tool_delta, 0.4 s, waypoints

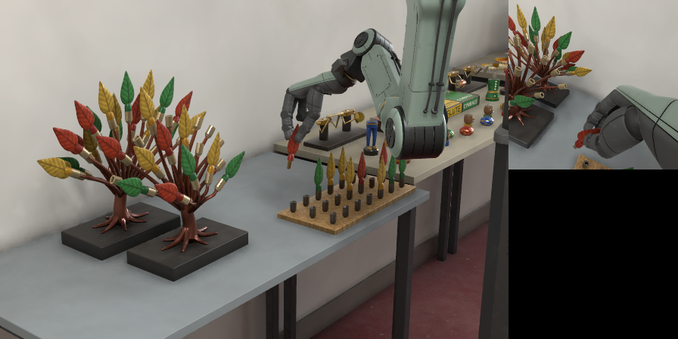R 90 561 1865, -27 94 -22, -76 -7 64, 0, tips 20 45 148, 30 65 150, 8 63 149, -14 51 68. Camera 780, 0 33 94, 100 1 0

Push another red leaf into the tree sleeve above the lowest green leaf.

R620565482498531499500t500508498i499496499m500496498r500500500
